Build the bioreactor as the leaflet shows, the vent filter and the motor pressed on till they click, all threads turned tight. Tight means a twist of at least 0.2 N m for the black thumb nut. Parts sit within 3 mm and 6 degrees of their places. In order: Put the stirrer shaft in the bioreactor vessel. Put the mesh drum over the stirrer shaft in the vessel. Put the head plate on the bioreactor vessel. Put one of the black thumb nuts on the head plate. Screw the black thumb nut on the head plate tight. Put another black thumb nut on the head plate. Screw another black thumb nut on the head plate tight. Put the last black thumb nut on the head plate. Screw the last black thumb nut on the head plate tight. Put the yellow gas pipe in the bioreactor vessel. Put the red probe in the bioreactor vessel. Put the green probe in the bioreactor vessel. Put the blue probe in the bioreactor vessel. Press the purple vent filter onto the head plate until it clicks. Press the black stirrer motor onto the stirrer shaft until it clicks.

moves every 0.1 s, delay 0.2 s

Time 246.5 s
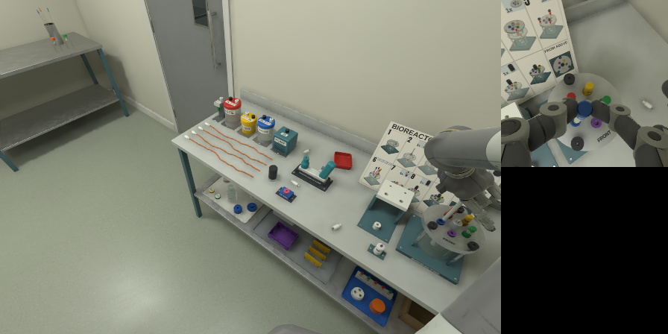C544 R658646365566574511526491404010t500482674i530595676m500515677r470595676e582539282

R500507500
R499508500
R500505500
R501501500501500501500
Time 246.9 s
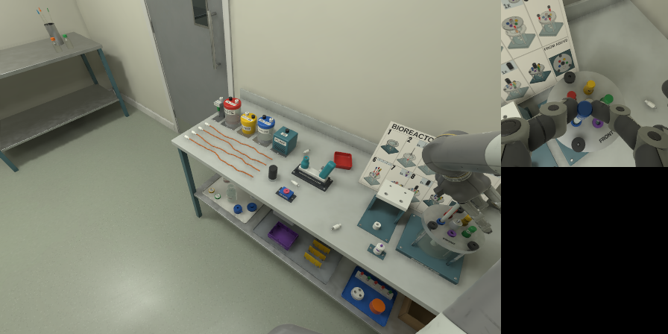C544 R658649365566574511526491404010t500482674i530595676m500515677r470595676e583540282

R500499500
R499499500500500500500
hold
R500501500
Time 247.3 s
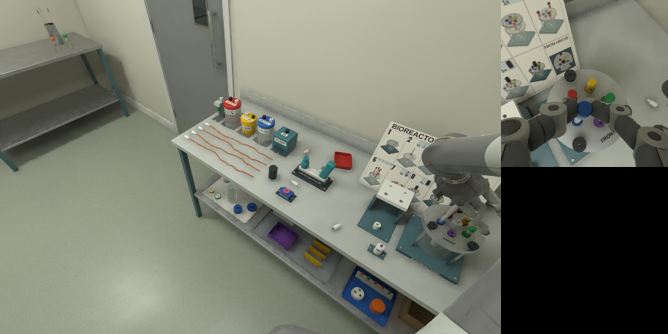C544 R658650365566575512526492404010t500482674i530595676m500515677r470595676e584540282

R501509500
R500518500
R500527500
R500532500
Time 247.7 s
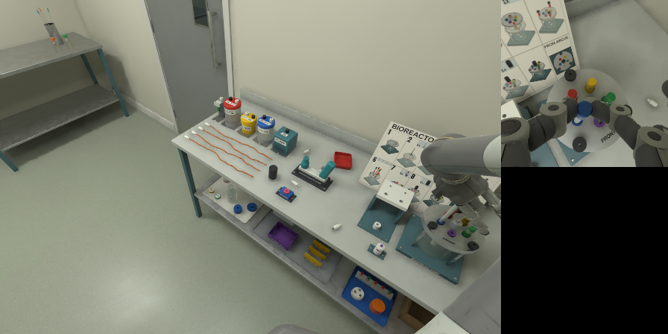C544 R658651365566574511526491404010t500482674i530595676m500515677r470595676e584540283

R500534499
R499532500
R499524500
R499516500
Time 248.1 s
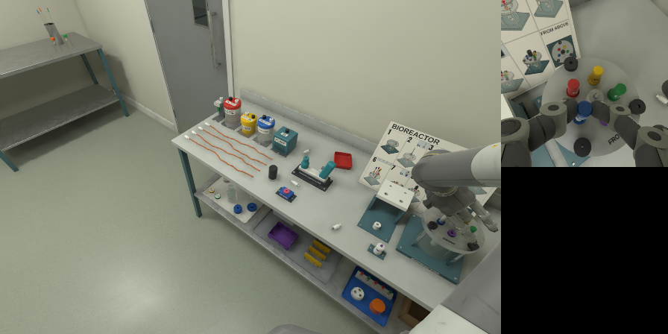C544 R658665365566575511526491404010t500482674i530595676m500515677r470595676e589545289

R500509499
R500505500
hold
R500500500
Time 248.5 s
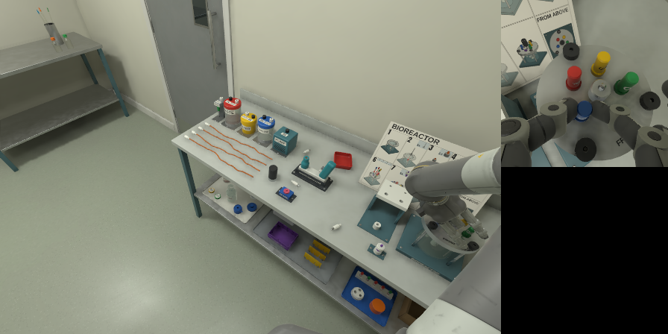C544 R658673365566574511526491404010t500482674i530595676m500515677r470595676e591549293

hold
hold
R500499500t500515494m500476489
R500498500t500499500m500499500
R500498500t500499500m500501500
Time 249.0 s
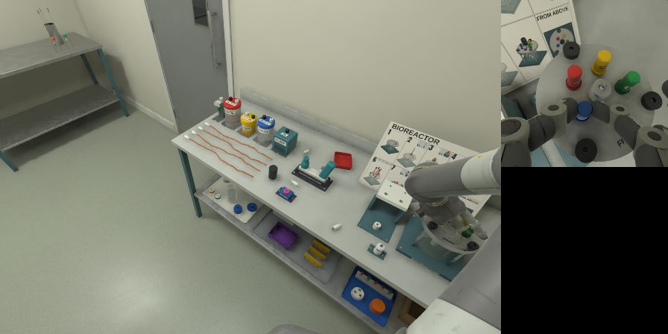C544 R658674365566574511526491404011t500482674i530595676m500515677r470595676e592549293

R500497500t500498500m500502500
R500489500t500497500m500503500
R498480499500499500500t500497500e495491489
R492478497500497501500t500497500i500502499m500503500r500502499
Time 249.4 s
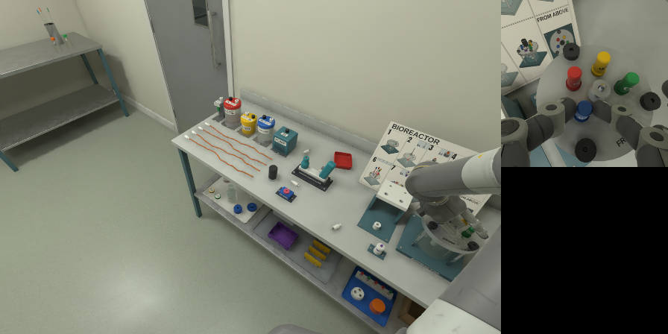C544 R658673365566575511526491404016t500479675i530595676m500518677r470595676e591549293

R484481495500493501500i500515492m500504500r500515492
R469489492500488502500t500498500i500520489r500517491
R455499489500483503500t500498501i500520488m500503501r500516490
R449510487499477504500t500498501i500515489r500515489
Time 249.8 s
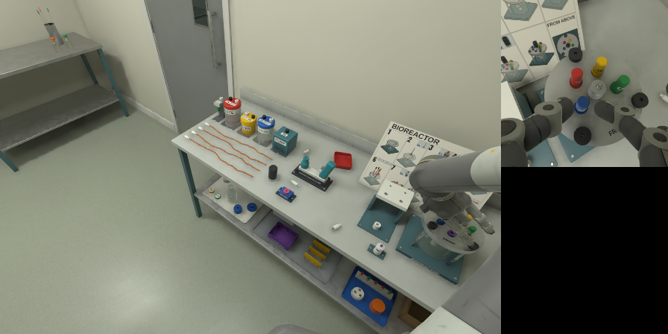C544 R653664363564575517534492406023t500476675i530603672m500522677r470603672e587543287

R449520487498474505500i500510492r500513490e492490480
R455528489498475505500i500507494
R463533490498478505500
R470538492498479505500r500502498
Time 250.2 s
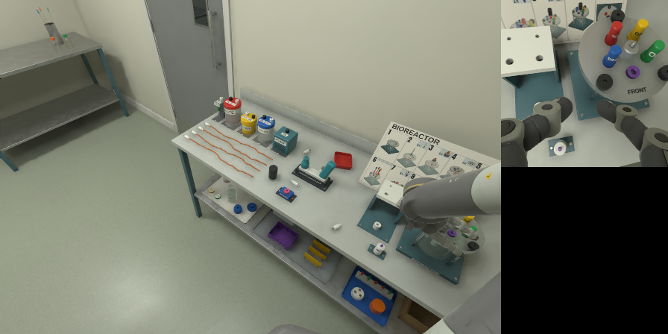C544 R628671358548579537568493427027t500474676i530622659m500524678r470623659e580536276

R476545493498479504500i500501499e550525495
R483545495498481504500i500501499e555532496
R491538498499486503500e546532498
R496527500499492502500e531524499
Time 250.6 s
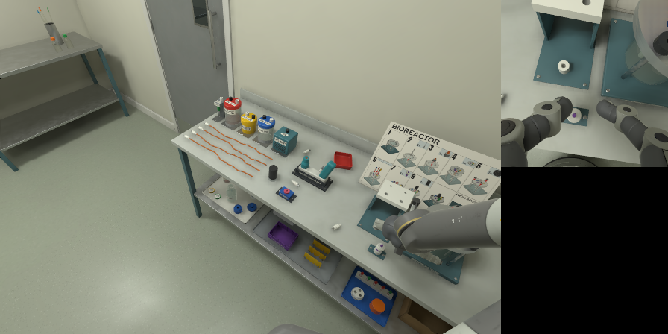C544 R617687355532583546586495449027t500474676i530624657m500524678r470624657e593542275

R499513500500497501500e514512499
Re504503499
hold
hold
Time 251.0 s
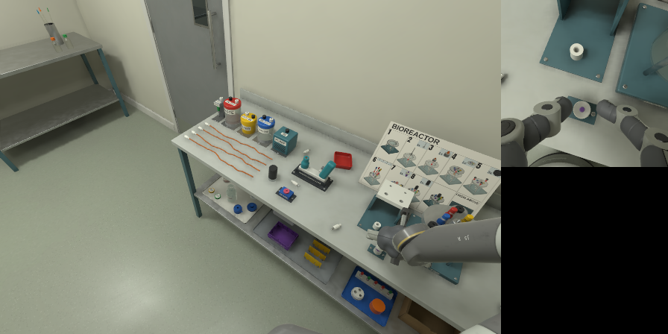C544 R616697355525584548591496458027t500474676i530625657m500524678r470624657e606552275

R500508500t500494500m500505500
R500516500
R500521500
R500522500t500498500
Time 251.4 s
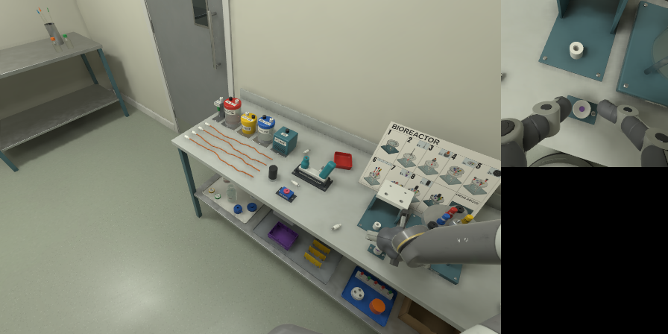C544 R616700355525584548591497458034t500470676i530625657m500527678r470625657e610556276

R500518499
R500512499
R500506500
hold
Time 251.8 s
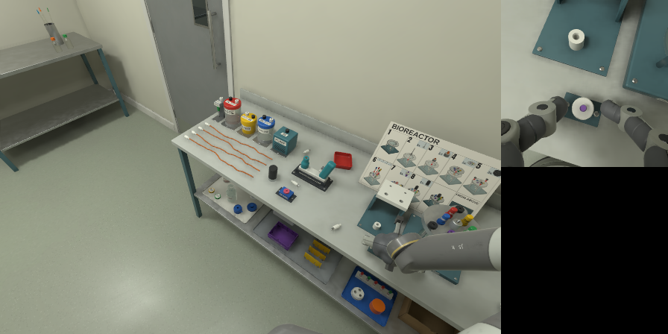C544 R616708355525584548591497458037t500468676i530625657m500529678r470625657e615562278

hold
hold
Rt500509500m500494500
R500500500t500511500
Rt500506500m500494500
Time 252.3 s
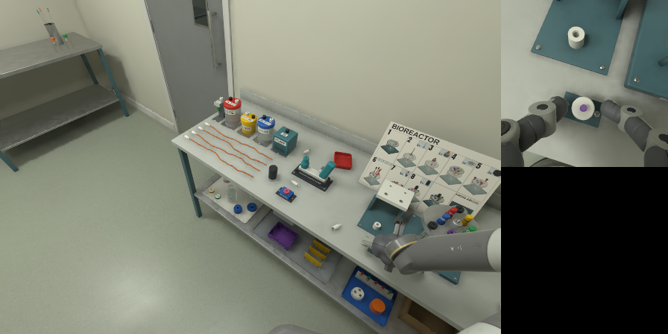C544 R616709355525584548591497458035t500470676i530625657m500528678r470625657e616564278

Rt500505500m500494500
Rt500505498i500499501m500492497r500499501
Rt500516494i500494505m500476490r500495504
Rt500525489i500493506m500464482r500493506
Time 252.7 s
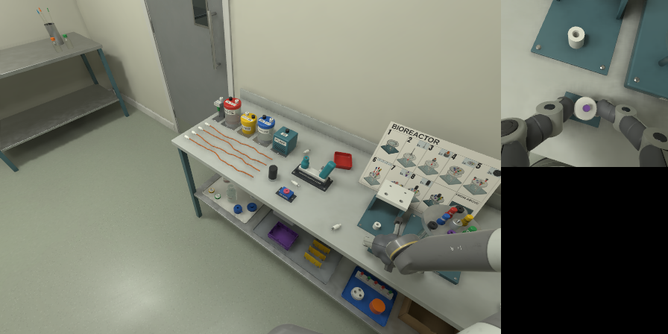C544 R616709355525584548591497458023t500477676i530625657m500523679r470625657e616564278

Ri500492506m500466483r500492506
Ri500492506r500492506
Rt500522490i500492506m500467484r500492506
Rt500522491i500492505r500492505
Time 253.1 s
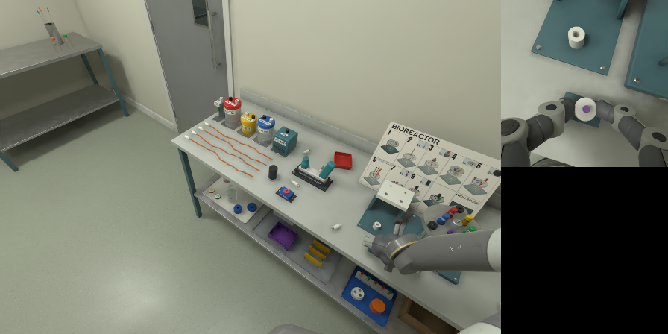C544 R616709355525584548591497458019t500479675i530617663m500521677r470617663e616564278

R500498500i500492505m500468485r500492505
R500494500i500492505r500492505
R500486500t500521491i500492505r500492505
R500480499i500492505r500492504
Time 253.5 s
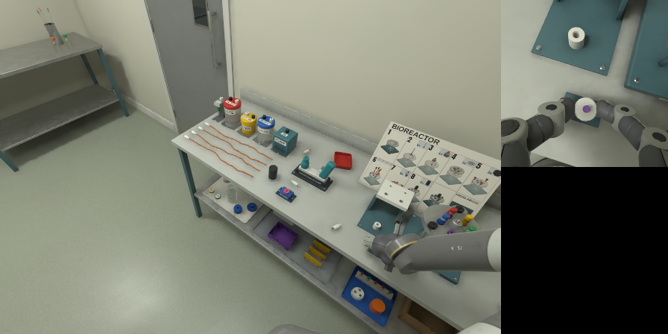C544 R616708355525584548591497458019t500479675i530607670m500521678r470607669e616564278

R498478497i500493504r500492504
R497476494500501500500r500493503
R500469491500502500500
R505461488500502500500
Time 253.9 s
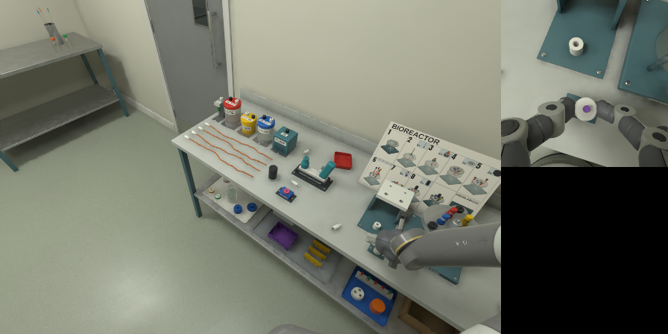C544 R615699354526584548591497458019t500479675i530598675m500521678r470598674e610556276

R516456487500503500500
R526454488499504500500
R536457492499504500500
R542462495500504500500
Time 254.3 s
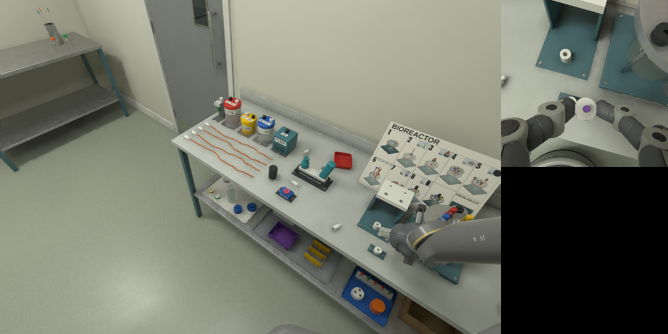C544 R620682349528584547589496454019t500479675i530597676m500521678r470595676e594541268

R547469498500505500500
R550475500500505500500
R551482505500504500500
R551490508500504500500
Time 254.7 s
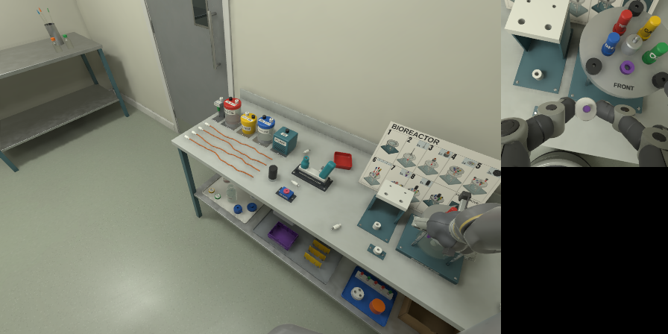C544 R639666347531584545585497448019t500479675i530597676m500521678r470595676e577533266

R542501512
R529509514500502499500
R516514509
R505516503
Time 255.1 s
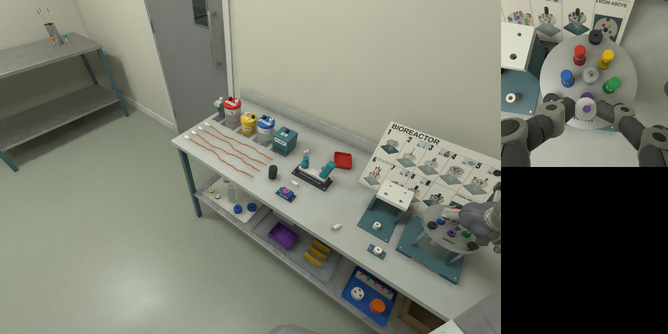C544 R659663351532584543583497444019t500479675i530597676m500521678r470595676e581536274

R501511500
R499504500
hold
hold
